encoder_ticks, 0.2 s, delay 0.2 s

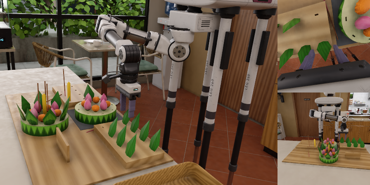R joints 33 105 -93 119 -78 81 86, 617 188 85, -1 0 -100, -2 -100 0, 58. Torso joints 629. Base. Camera 1108 1036 517, -50 -79 -34, -85 52 6
2428,3243,994,3405,1164,2966,3022,58,629,0,0,2048

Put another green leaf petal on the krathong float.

2422,3228,966,3406,1139,2950,3024,58,629,0,0,2048
